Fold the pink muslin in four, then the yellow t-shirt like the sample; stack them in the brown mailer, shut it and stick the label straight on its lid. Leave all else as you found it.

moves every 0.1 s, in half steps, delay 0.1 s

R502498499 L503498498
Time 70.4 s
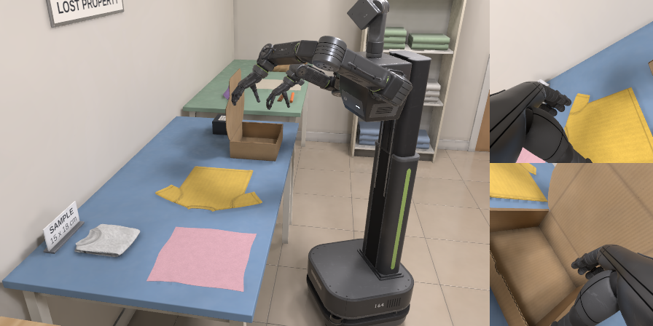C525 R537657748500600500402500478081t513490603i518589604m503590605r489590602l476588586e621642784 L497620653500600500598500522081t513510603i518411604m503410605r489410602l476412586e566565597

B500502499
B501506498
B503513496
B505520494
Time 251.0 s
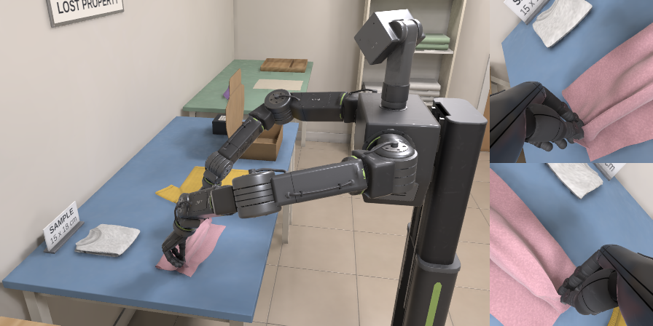C525 R462693556524597496405524518000t512537604i519541605m503540606r489538602l476540592e527608594 L449693498524597496595475483000t514462605i519454607m503463605r490462602l477460592e504608444

R500474507501508506500 L483474510501508506500
R496468509502510508500 L477466512502510508500
R490464511502512508500 L467462515502512511500
R485462514503514510500 L461460516503514512500
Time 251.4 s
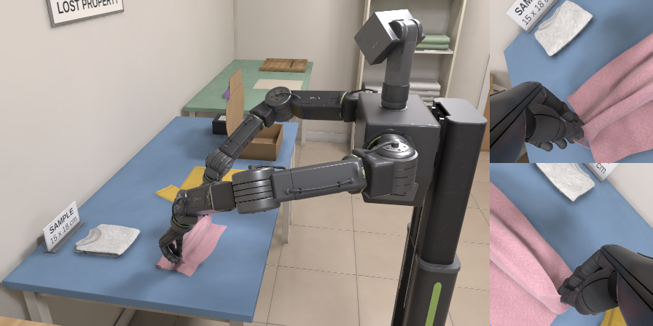C525 R461690557520598495405521522000t512537604i519541605m503540606r489538602l476540592e528606596 L446690499521598496595478478000t514462605i519454607m503463605r490462602l477460592e503606445

R477462516503514512500 L456462519503514512500
R471466517504512514500 L451464520504512514500
R459468517505508513500 L447468520504508514500
R448472519505504513500e488500477 L444474519505504516500
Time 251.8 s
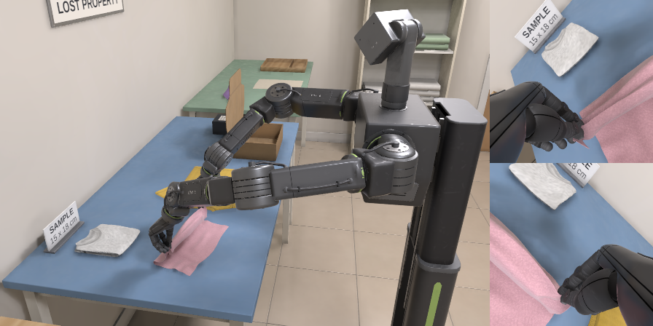C525 R457683559513599496406514530000t512536604i519541605m503540606r489538602l476540592e528603597 L438683503514599496594485470000t514462605i519454607m503463605r490462602l477460592e503606448

R441482521505502513500e487508470 L441484519505500516500
R439496522504500514500e488516468 L439496518504500514500
R441512521504500514500 L441510519504500514500
R450520518504500511500 L452520517504500511500
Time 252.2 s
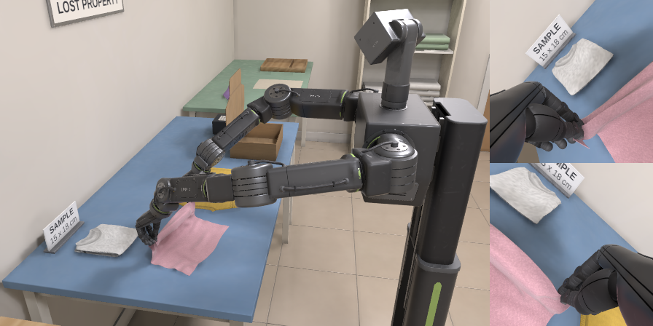C525 R446680563506600498405506532000t512536604i519541605m503540606r489538602l476540592e526604593 L427680506506600498595494468000t514462605i519454607m503463605r490462602l477460592e502609455

R484516507502500503500 L482516506500500504500
R518506494499500494500 L519506493497498495500
R551498484496500489500 L552498481496498489500
R568496478495500484500 L571496474494500485500e495460440
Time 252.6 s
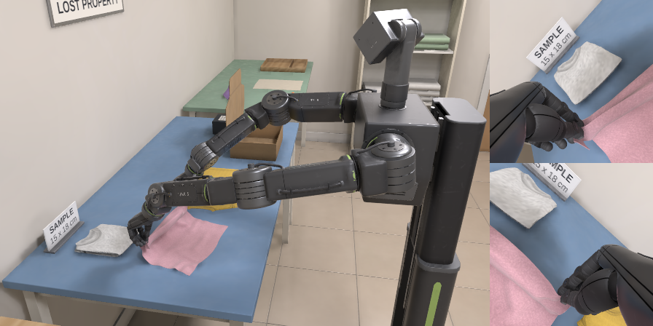C525 R441683565503600499405504532000t512536604i518541605m503540606r489538602l476540592e525607589 L422683508504600499595496468000t514462605i519454607m503463605r490462602l477460592e503614462

R570502477494500482500 L571502474494500482500e496470451
R562512479493500481500 L565512476493500481500
R551524484493500481500 L552524481493500481500
R541532487494500482500e498514497 L543530486494500482500
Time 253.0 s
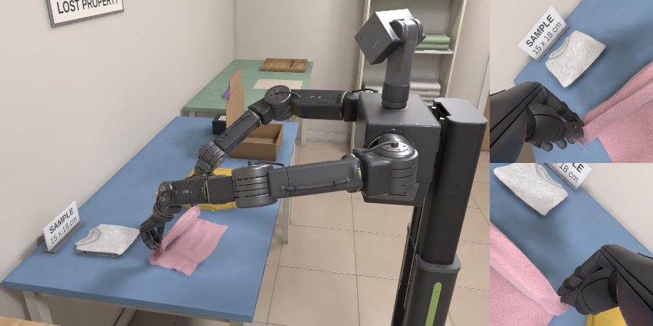C525 R452683561513599496406513532000t512537604i519541605m503540606r489538602l476540592e527605594 L433683504512599496594487468000t514461605i519453607m503463604r490462602l477460592e502608453

R532532491496500486500e498512492 L533530490495500484500
R525526492496500489500 L527524491497500488500
L518514494
R511506498
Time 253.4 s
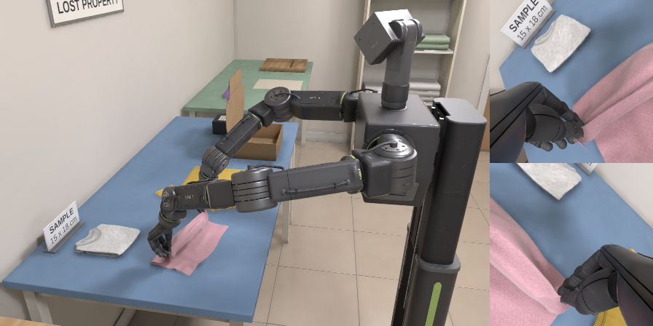C525 R458689559521597493408523531000t512537604i519541605m503540606r489538602l476540592e527606594 L439689502522597493592477469000t514461605i519453607m503463604r490462602l477460592e503610451

hold
hold
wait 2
R512502500 L504502500498502501500
R519506500502504499500 L505506501
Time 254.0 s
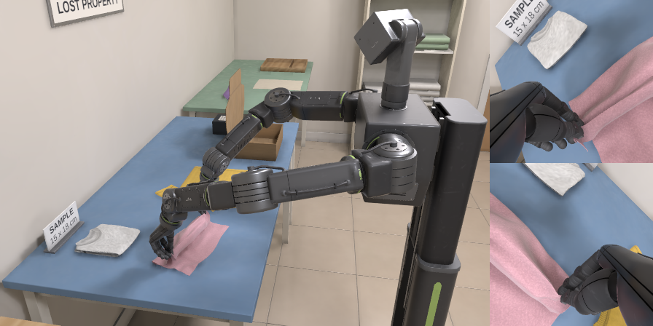C525 R459690559523597492408524531000t512537604i519541605m503540606r489538602l476540592e527607594 L440690502523597493592476469000t514461605i519453607m503463604r490462602l477460592e503610451

R526510501502506499500 L507510503498506501500
R525514504502508499500 L505514504500506500500
R516518504501506502500 L501518506500506500500
R506522506501504502500 L498520504499504503500
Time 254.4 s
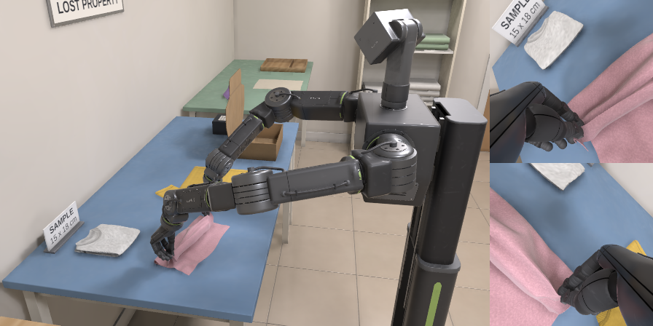C525 R463691558523597492409524533000t512537604i519541605m503540606r489538602l476540592e528607596 L441691503523597491591476466000t514461605i519453607m503463604r490462602l477460592e503612452

R493524509501502502500 L490524503
R485524509502502503500 L484524505500502504500
R480524510503502505500 L479522508503500505500
R482522508503500505500 L481520507502500508500
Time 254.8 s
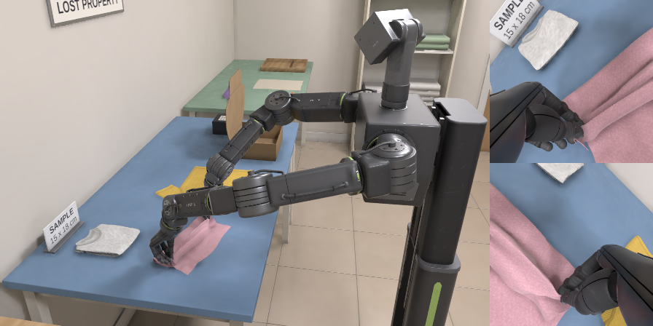C525 R462696560522597492409523535000t512537604i519541605m503540606r489538602l476540592e527610595 L439696504522597491591477465000t514461605i519453607m503463604r490462602l477460592e503616455

R485518509503500505500 L484518505
R488512507503500505500 L488512503501500506500
R494506506 L494506501
hold
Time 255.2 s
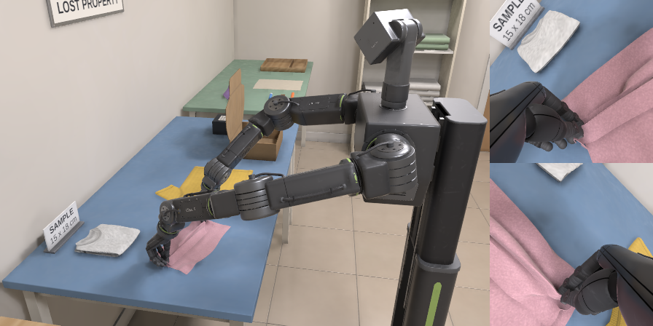C525 R458699561519598493409520536000t511537604i519541605m503540606r489538602l476540592e527613592 L435699505519598492591480464000t514461605i519453607m503463604r490462602l477460592e504620460

R501500502
hold
hold
R506498499 L507498496
R514498496 L512498493500500500500
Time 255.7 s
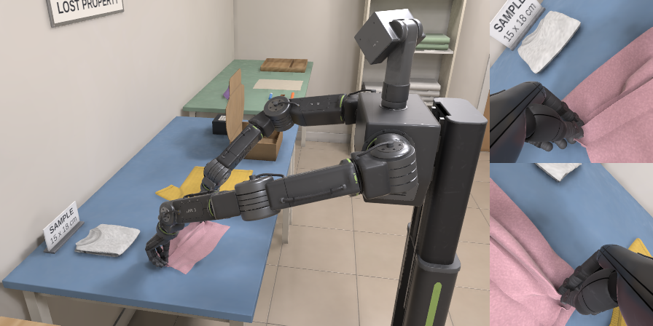C525 R458700561518598494409519536000t512537604i519541605m503540606r489538602l476540592e527613592 L435700506518598493591481464000t514461605i519453607m503463604r490462602l477460592e504620461

R519498493499500498500 L520498490499500498500
R524500490 L525500487
R527500491496500498500e502494508 L528500488499500498500
R529500490 L529500485
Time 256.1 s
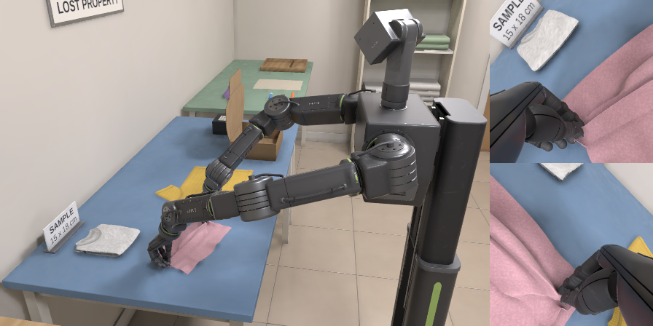C525 R460700560519598493409520536000t512537604i519541605m503540606r489538602l476540592e527613593 L437700505518598492591480464000t514461605i519453607m503463604r490462602l477460592e504619457

R527498491 L530500487500500496500e498488480
R527498491499500498500 L530500487
R524500490 L526500489
R521500492498500497500 L522500489499500498500
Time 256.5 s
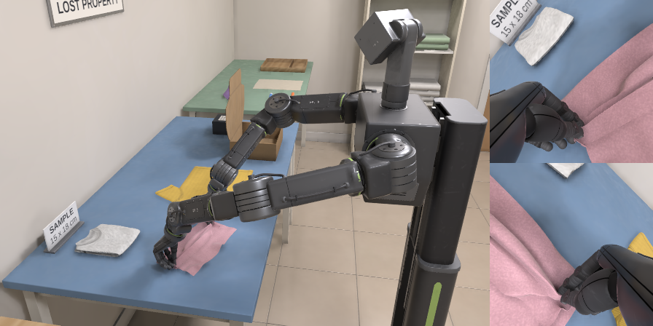C525 R465700558519598492409521536000t512537604i519541605m503540606r489538602l476540592e528611595 L442700503520598492591479464000t514461605i519453607m503463604r490462602l477460592e504616453

hold
L509500495
hold
hold
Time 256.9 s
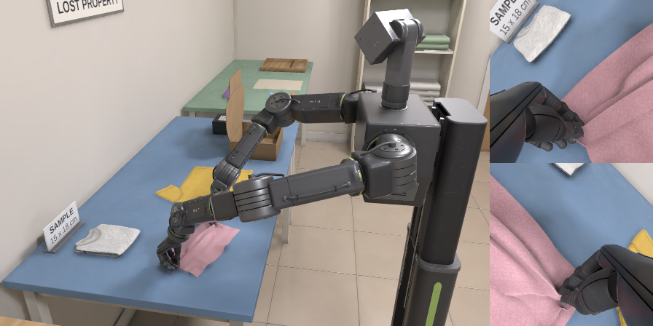C525 R467700557521597491409522535000t512537604i519541605m503540606r489538602l476540592e528611596 L444700502520598492591478464000t514461605i519453607m503463604r490462602l477460592e504615450

Ri496479489m502488493l500501500 Lt504464478i496525488m502508495
Rt504521489i498489494m501496496r499506501l498505501 Lt502476488i497515494m500500499r499493501l498495501
Rt502497499i499508500m500513501r499516501l498517502 Lt500501498i499498498m500486501r499484501l498484502
Rt502480501i500521500m500523501r500523500l501525500 Lt499521500i500485499m499477501r499474501l500479501
Rt503475501i501522500m501518499l502520499 Lt500524500i501484499m501478501r501483500l502480499
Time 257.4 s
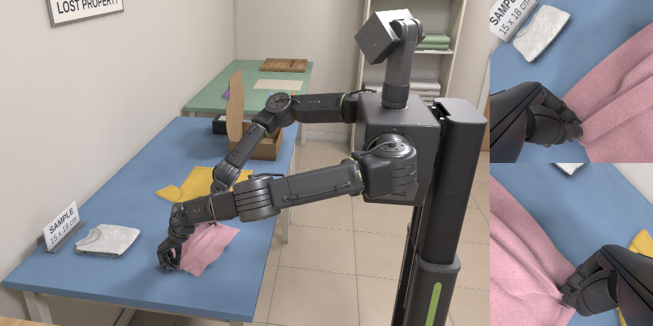C525 R467700557521597491409523535000t510535603i517546605m503548607r488549603l474551594e528611596 L444700502521598492591478464000t514461604i517450607m503456605r488451603l474449593e504615450

Ri501517500m501513498r502508499l502510498 Lt499524500i500483498m501486500r501493499
Rt500492500i500506500m501510498r501506499l501504499 Lt499511500i500486498m501492500r501496499
Ri500502500m500508499 Li500490498
Ri500502500m500503500r500503500 Li500493500m500497500
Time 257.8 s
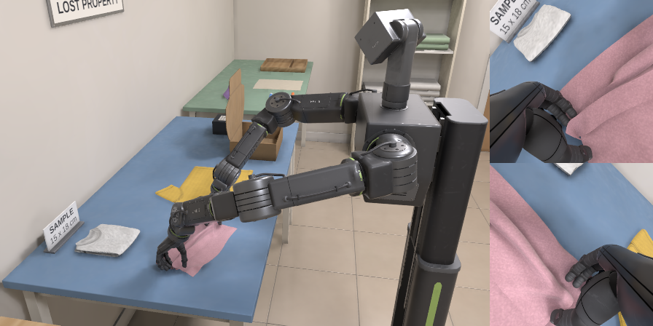C525 R467700557521597491409522535039t513513604i518564605m504565604r490563602l477566592e528611596 L444700501520598492591478464039t513486605i518434604m503437605r489437603l477434592e504615450

Rm500499501 Li500496501m500498500
Rm500498501 Lt500499500m500498500
Rm500498501 Li500499501
hold
R502500499501500502500 L503500501500500500500i500500501
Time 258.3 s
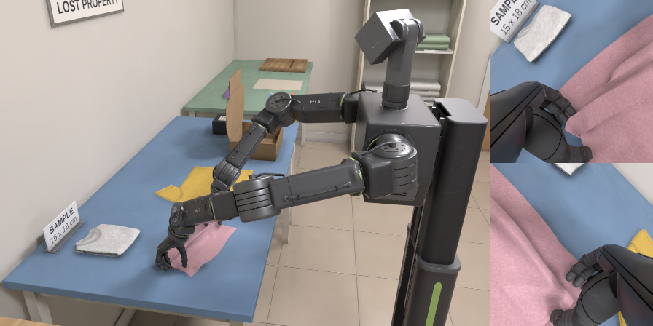C525 R467700557521597491409522535039t513514604i518565605m504565605r490565602l477567592e528611596 L444699501520598492591478464040t512486605i518432604m503435605r490435603l477434592e504615450

R500498500505500504500 L501500502501500502500
R498492501505500509500m499500500 L500494500501500506500i500501501m500500501
R497486502506500510500 L498490501503500510500m500501500
R497482502504500511500i500499500 L497484502504500511500
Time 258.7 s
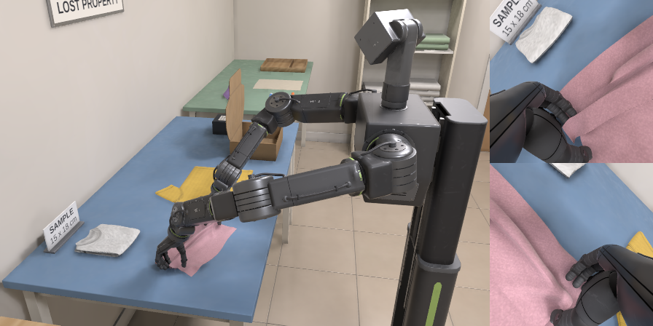C525 R467699557518598493409519536039t513514604i518566605m503564605r490565602l477567592e528611596 L444699502518598493591480464040t512486605i518433605m503434606r490435603l477434592e504615450

R497480502504500511500 L497480502505500513500i500502500
R497482502505500513500m501500500 L498480504505500513500
R497482502505500513500 L498482504505500513500
R495484503505500513500 L497484502505500513500
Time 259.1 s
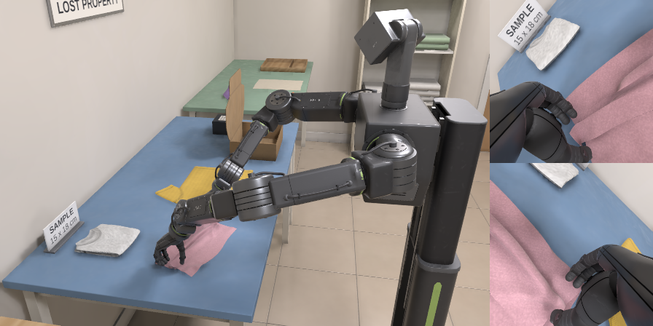C525 R466696558510599497408511536038t513514604i518565605m503564605r490565602l477567592e528609597 L442696502510599496592489464038t512486605i517435605m503435605r490435603l477434592e504612447

R494484501503500512500e500490500 L497484502505500513500
R497486502504500511500 L497484502504500511500
R498488501503500510500 L497488502502500508500
L501492502
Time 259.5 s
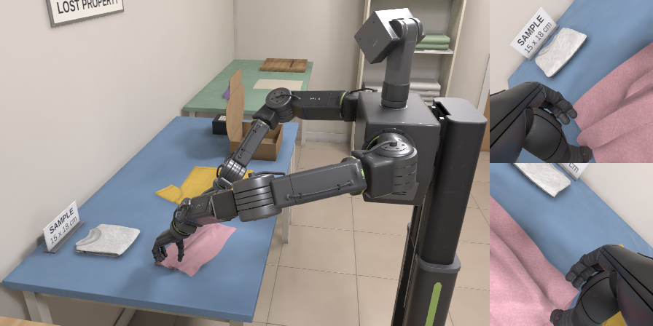C525 R464694558503600499407503537038t513514604i518565605m504564605r490565602l477567592e528608597 L441694503503600498593496463038t512486605i517435605m503435605r490435603l477434592e504611445

L503496501501500502500
R501498502
hold
hold
R503500489t500497500i500503500m500503500r500503500l500503500 L498500513501500502500
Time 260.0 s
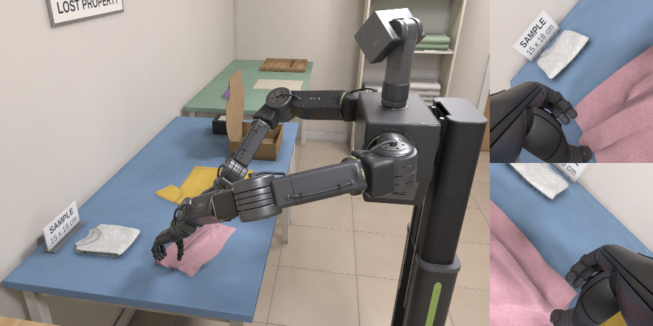C525 R464693559501600500407501537038t513514604i518565605m504564605r490565602l477567592e529607597 L441693503502600499593498463038t512486605i517435605m503435605r490435603l477434592e504611444

R504502479501502502500 L494500525502502503500
R504504472 L492504533
R504508472500502504500t500499500 L492508530502502503500e495512538
R505516481 L496516521502502503500
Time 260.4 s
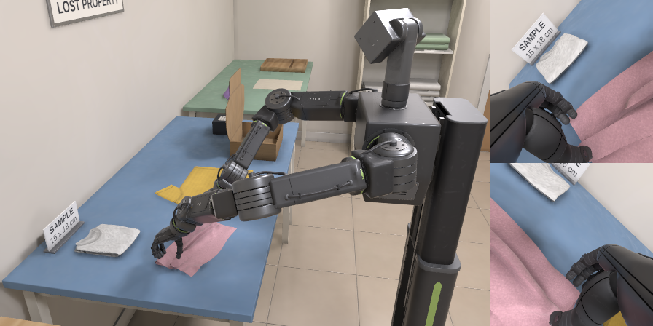C525 R464694556501600500407501537043t513511604i518567605m504567605r490568602l477569592e528608595 L440694506501600500593499463038t512486605i517435605m503435605r490435603l477434592e504612447

R506524490501502502500 L500522512
R503528498 L502528503
R502530499e499518487 L503530501
R503522501e498512489 L503520501
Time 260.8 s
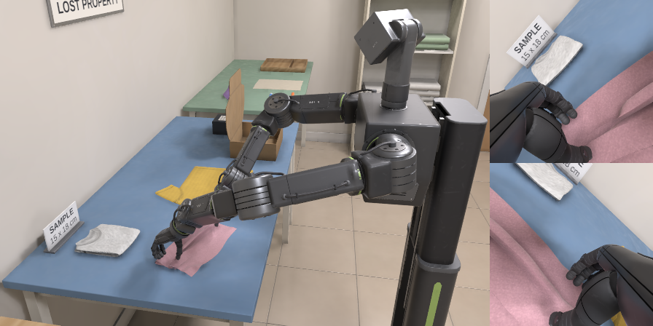C525 R464697553500600501408499538044t513511604i518567605m504567605r490568602l477569592e527611593 L439698509500600501592500462038t512486605i517435605m503435605r490435603l477434592e503615451

hold
hold
R502498499
L503498498
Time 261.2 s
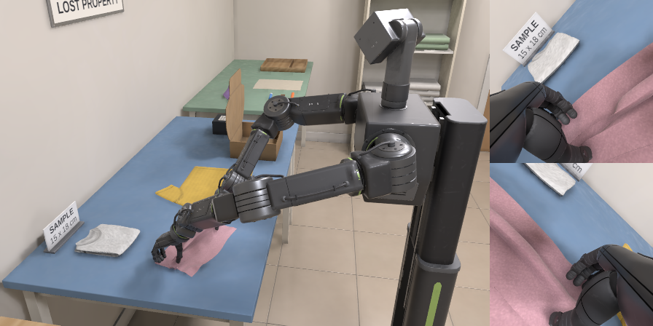C525 R464700553500600501408499538044t513511604i518567605m504567605r490568602l477569592e527613592 L439700509500600501592501462038t512486605i517435605m503435605r490435603l477434592e504617452

hold
R502500499 L503500498
hold
R503502501 L503502501
L503502501
R503502501 L503502501
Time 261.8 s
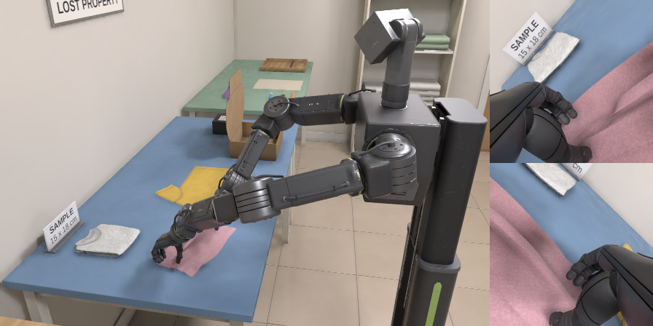C525 R464701553500600501408499538044t513511604i518567605m504567605r490568602l477569592e527613592 L439701509499600501592501462038t512486605i517435605m503435605r490435603l477434592e504617452

R502502499 L504502500
hold
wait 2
Rt500497500i500503500m500503500r500503500l500503500 Lt501504500i500498500m500497500r500497500l500497500
R504500500t500491500i500508500m499510500r500508500l500508499 L505500497t501511500i500492500m500492501r500491500l500491500
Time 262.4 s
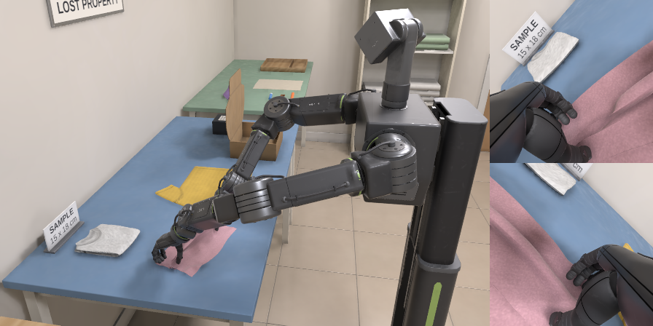C525 R464701553500600501408499538044t513511604i518568605m504567605r490568602l477570592e527613592 L439701509500600501592501462038t512485605i517435605m503435605r490435603l477434592e504617452

R506502499t500483499i500513500m499517499r500513500l500511497 L508502498t501518499i500487500m500486500r500486500l501490499
R508502498t500477497i500514500m499523498r500513500l500512495 L510502497t501524498i500484500m500480500r500484500l501490497
R510500497t501478495i500514499m500524497r500512500l500510495 L511502496t501526494i500486499m500475498r500483499l500489495
R508500498t501484494m500518497 L511500496t500513497m500478497r500488499
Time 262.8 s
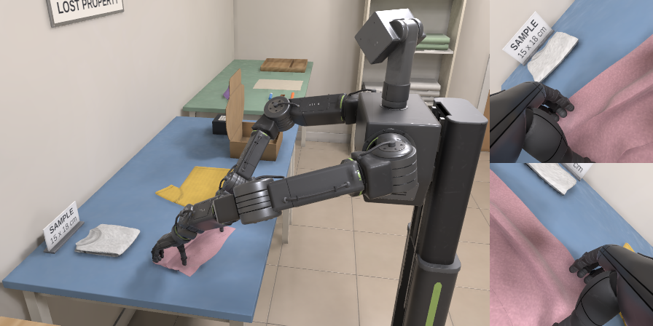C525 R465701553500600501408499538081t512491603i518583605m503588604r490583603l477583588e527614592 L440701509499600501592501462076t513507604i518419606m503418605r490418603l477421590e504617452

R508500498t500499500m501501501r500506500l500503498 L511500496t499501500i500494499m500485497l499492496
R510500497t500506503m501492503 L511500498t499495502m500499500r500499500
R511500496l500501500 L511500496m500507502
R510500497t500505502m500494501 L511500496t500497501m500509502
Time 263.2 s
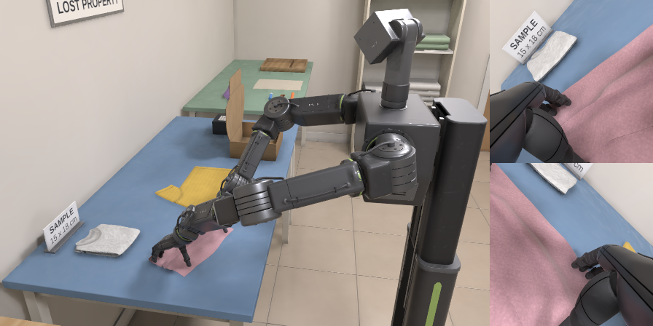C525 R466701552499600501408499538081t513486602i518590604m504594605r489590603l477587586e527614592 L441701508499600501592501462081t513512603i518411604m503402603r489410602l476412586e504617450

R510502497 L511502496
R510502497m500495500 L511502496m500505501
R510502497 L511502496
R510502497m500496501 L511502496m500505501
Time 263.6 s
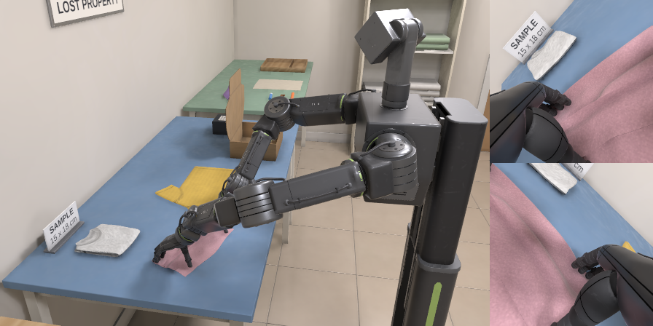C525 R468701552499600501408499538081t513489603i518589604m504590605r489590603l477588586e527614592 L442701508499600501592501462081t513510603i518411604m503408604r489410602l476412586e504617449

R510502497 L512502497
R511502498 L511502496m500505502
R509502499m499497501 L511502496
R506502499 Lt500501500
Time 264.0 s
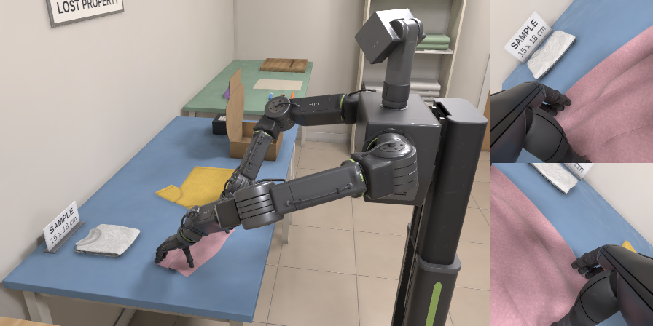C525 R469701551499600501408499538081t513490603i518589604m504590605r489590603l477588586e527614593 L444701507499600501592501462081t513510603i518411604m503409605r489410602l476412586e504617447

Lm500505501
L504504500
Lm500506501
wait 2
R503488501 L504488500
R503470501m500497501 L504472500
